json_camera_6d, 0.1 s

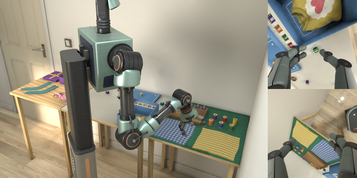R 319 212 1311, 38 73 56, -92 38 13, 92, tips 0 -55 146, 12 54 147, -12 54 147. L -60 79 1837, 6 85 53, -85 32 -42, 35, tips 0 29 145, 12 -24 146, -12 -24 146. Base. Camera 1819, 0 -90 -44
{"right": {"position": [0.319, 0.212, 1.311], "rotation": [0.122, 0.565, -0.816, -0.915, 0.382, 0.127], "gripper": 0.092, "thumb": [0.000, -0.055, 0.146], "index": [0.012, 0.054, 0.147], "middle": [-0.012, 0.054, 0.147]}, "left": {"position": [-0.060, 0.079, 1.837], "rotation": [0.522, 0.428, -0.738, -0.851, 0.320, -0.417], "gripper": 0.035, "thumb": [0.000, 0.029, 0.145], "index": [0.012, -0.024, 0.146], "middle": [-0.012, -0.024, 0.146]}, "base": [0.000, 0.000, 0.000]}

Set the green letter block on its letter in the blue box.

{"right": {"position": [0.319, 0.212, 1.311], "rotation": [0.122, 0.564, -0.816, -0.915, 0.382, 0.127], "gripper": 0.092, "thumb": [0.000, -0.055, 0.146], "index": [0.012, 0.054, 0.147], "middle": [-0.012, 0.054, 0.147]}, "left": {"position": [-0.077, 0.079, 1.853], "rotation": [0.650, 0.376, -0.660, -0.757, 0.400, -0.517], "gripper": 0.039, "thumb": [0.000, 0.029, 0.146], "index": [0.012, -0.028, 0.147], "middle": [-0.012, -0.028, 0.147]}, "base": [0.000, 0.000, 0.000]}
